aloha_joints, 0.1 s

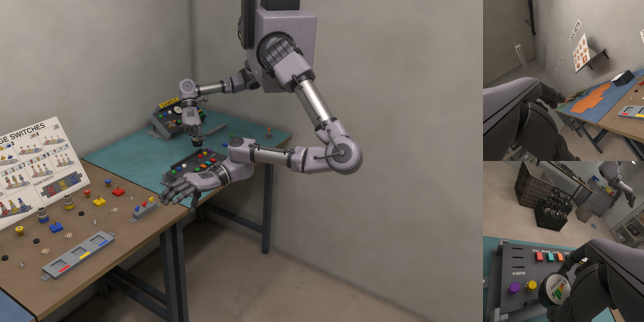R joints -15 37 102 -106 85 89, 277 -250 127, 0 2 -100, -9 100 2, 29, tips 15 16 124, 23 76 125, 5 45 63, -12 43 56, -28 40 51. L joints -38 49 136 141 53 -96, 379 374 228, 60 22 -77, -72 -26 -64, 96, tips 15 12 123, 26 -105 124, 5 -106 125, -16 -106 122, -40 -102 103. Torso joints 605. Base. Camera 385 1460 981, -15 -86 -49, -99 17 1
[-0.665, 0.854, 2.382, 2.453, 0.932, -1.679, 1.00, 0.015, 0.012, 0.123, 0.026, -0.105, 0.124, 0.005, -0.106, 0.125, -0.016, -0.106, 0.122, -0.040, -0.102, 0.103, -0.259, 0.637, 1.788, -1.859, 1.477, 1.551, 0.30, 0.015, 0.016, 0.124, 0.023, 0.076, 0.125, 0.005, 0.045, 0.063, -0.012, 0.043, 0.056, -0.028, 0.040, 0.051, 0.605, 0.000, 0.000, 0.000]

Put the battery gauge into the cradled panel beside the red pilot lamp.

[-0.665, 0.854, 2.382, 2.454, 0.930, -1.678, 1.00, 0.015, 0.012, 0.123, 0.026, -0.105, 0.124, 0.005, -0.106, 0.125, -0.016, -0.106, 0.122, -0.040, -0.102, 0.103, -0.267, 0.550, 1.828, -1.950, 1.405, 1.707, 0.14, 0.018, 0.034, 0.121, 0.022, 0.058, 0.122, 0.005, 0.045, 0.063, -0.012, 0.043, 0.056, -0.027, 0.040, 0.051, 0.605, 0.000, 0.000, 0.000]
